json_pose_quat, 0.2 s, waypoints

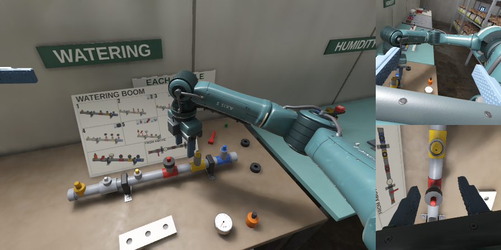R 502 -127 157, 0 0 -100, -95 -30 0, 58. L 362 141 449, -8 -99 -7, -100 8 0, 110. Base. Camera 113 -24 548, 77 -22 -60, -28 -96 0
{"right": {"position": [0.502, -0.127, 0.157], "rotation": [0.000, -0.806, 0.592, -0.002], "gripper": 0.058}, "left": {"position": [0.362, 0.141, 0.449], "rotation": [0.501, 0.496, -0.537, 0.463], "gripper": 0.110}, "base": [0.000, 0.000, 0.000]}

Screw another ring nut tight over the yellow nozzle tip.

{"right": {"position": [0.495, -0.175, 0.162], "rotation": [-0.005, -0.902, 0.431, 0.000]}}
